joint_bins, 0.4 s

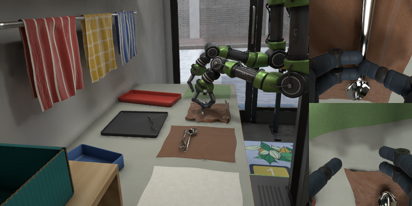R joints -11 -11 118 -10 -68 -164, 450 -154 63, 0 0 -100, -100 8 0, 50, tips 0 -34 145, 12 33 147, -12 33 146. L joints -35 -12 112 -22 -64 -139, 410 36 28, 4 -10 -99, 100 1 4, 0, tips 0 6 128, 12 -6 130, -12 -6 130. Torso joints 633. Base. Camera 323 1333 515, 24 -91 -33, -97 -23 -6

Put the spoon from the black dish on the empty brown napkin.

128 128 128 128 128 128 102 128 128 128 128 128 128 128 128 128 126 126 126 128 128 132 0 128 128 128 128 128 128 128 128 128 128 128 128 128
